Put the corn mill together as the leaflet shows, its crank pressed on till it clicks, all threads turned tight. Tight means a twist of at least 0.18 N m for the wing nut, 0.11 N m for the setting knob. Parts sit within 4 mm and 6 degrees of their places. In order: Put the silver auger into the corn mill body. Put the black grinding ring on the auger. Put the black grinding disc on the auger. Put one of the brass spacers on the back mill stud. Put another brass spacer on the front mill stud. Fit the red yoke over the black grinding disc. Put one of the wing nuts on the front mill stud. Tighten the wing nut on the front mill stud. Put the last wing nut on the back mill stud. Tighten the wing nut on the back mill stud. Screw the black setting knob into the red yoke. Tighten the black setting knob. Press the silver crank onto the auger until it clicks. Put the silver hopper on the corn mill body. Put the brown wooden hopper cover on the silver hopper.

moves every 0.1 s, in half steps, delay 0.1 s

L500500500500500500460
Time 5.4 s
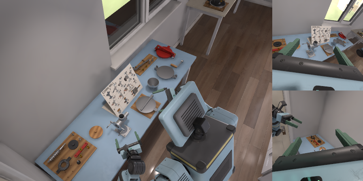C553 R523755419405508471471459586110e592813477 L477772370471530591594490534110e470821285

L494506499498502499460
L483518495496504500460
L465536491488506502465
L446554488482510501500
L435568485478512501500
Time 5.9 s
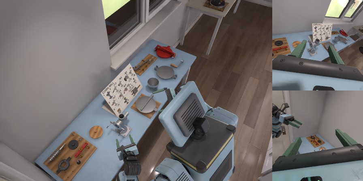C553 R523755419405508471471459586110e592813477 L472778369474535590595492531070e471825286

L431576483478514501500
L429578483476514501500e517536501
L428578485475514502500e514522497
L430580485474514504500e510510491
L430582485472512503500e507502490
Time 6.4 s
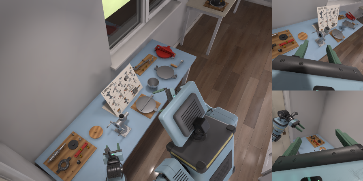C553 R523755419405508471471459586110e592813477 L453798365485554583598499519058e476836286

L432582486472512503500
L432580486474512504500
L432582486472514503500
L430580485472514505500
L430580485473514506500
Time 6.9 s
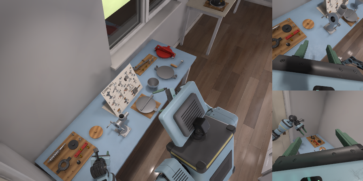C553 R523755419405508471471459586110e592813477 L434820362493572569600505505058e477835284

L432582486473514506500e486484513
L431582483471514507500e482486523
L432580482470514509500e481486529
L431578479470514509500e479488534
L431576479470514509500
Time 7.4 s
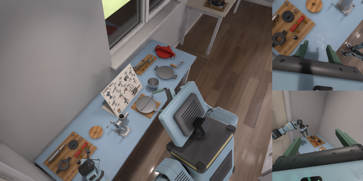C553 R523755419405508471471459586110e592813477 L416841358496587549599510490058e472830288

L431578477470516509500
L429574474470516509500
L429572472470516509500
L433566474472516510500
L445552476476514509500
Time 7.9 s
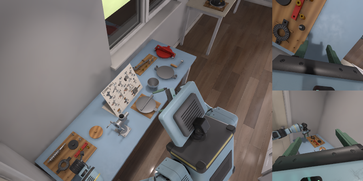C553 R523755419405508471471459586110e592813477 L397862351495597524595511472058e467827301

L460534483483510508500
L478518491491506505500
L492506499497502503500
L497500501
hold
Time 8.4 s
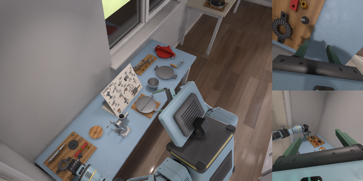C553 R523755419405508471471459586110e592813477 L390869347493599514593512465058e464824309

hold
B501501499
B503505497
B505510494
B508516491
B510521489
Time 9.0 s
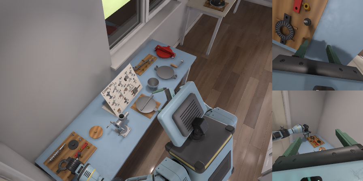C553 R521755419404507472472459587110e591813477 L387869349492599515592513464058e462824310

B512525486
B515528484
B517531482
B518533481
B518535479
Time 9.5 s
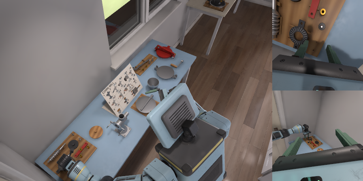C553 R509755419403508478477459588110e582813473 L371869357493599515590513458058e445824313

B519537479
B519537479
B519537479
B519535479
B518534480
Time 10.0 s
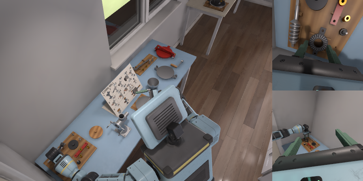C553 R492755419401508486484459590110e571813468 L351869369494599515587512451058e421824319

B516531482
B514528484
B513524486
B511520489
L502500501 B508515492
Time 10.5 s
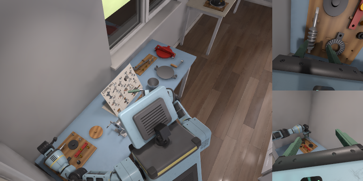C553 R480755421401508492489459591110e561813464 L335869379495599516583512446058e402824326

B505510494
B502505497
hold
hold
hold
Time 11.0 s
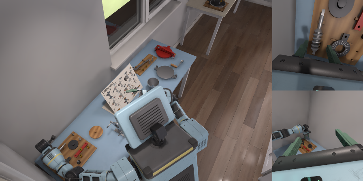C553 R477755422401508493491459591110e558813463 L332869382496599516583512445058e396824328

hold
L498502499
L497508497
L493518495
L489534491
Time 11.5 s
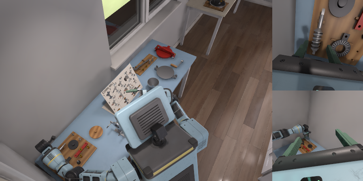C553 R477755422401508493491459591110e558813463 L332870381496599516583513445058e396824328

L483544488
L481548488500498500500
L482546490
L488540493
L493530497500500500500
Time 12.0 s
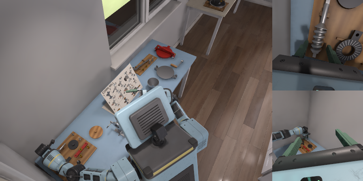C553 R477755422401508493491459591110e558813463 L327882379496599516583512446058e397825332

L497520501
L499512502
hold
hold
hold
L500500500500500500460
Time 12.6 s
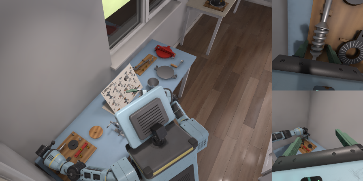C553 R477755422401508493491459591110e558813463 L327886379496599516583512446058e397825335

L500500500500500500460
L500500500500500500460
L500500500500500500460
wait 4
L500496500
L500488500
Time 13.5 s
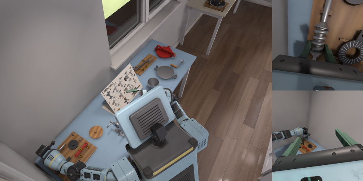C553 R477755422401508493491459591110e558813463 L327886379496599516583512446039e397825335

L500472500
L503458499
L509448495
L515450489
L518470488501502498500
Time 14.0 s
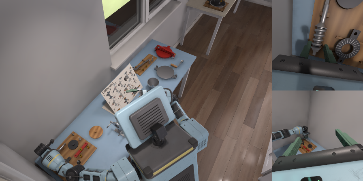C553 R477755422401508493491459591110e558813463 L328877378495599516583513446040e396824331

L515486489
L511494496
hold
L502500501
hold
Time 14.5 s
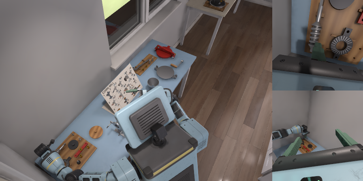C553 R477755422401508493491459591110e558813463 L331873376496599516583512445000e396825324

hold
L500500500500500500540
L500500500500500500540
L500500500500500500540
L500500500500500500538
hold
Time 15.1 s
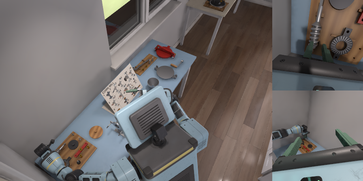C553 R477755422401508493491459591110e558813463 L331873376496599516583512445035e396825324

hold
hold
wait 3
L497504503
L491510507
L486520512
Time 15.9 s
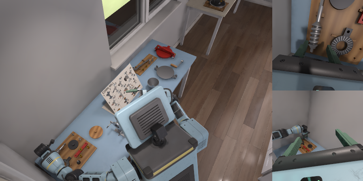C553 R477755422401508493491459591110e558813463 L330874376496599516583512445058e396825324

L486530512
L488536508
L489540504
L493536501
L496528500
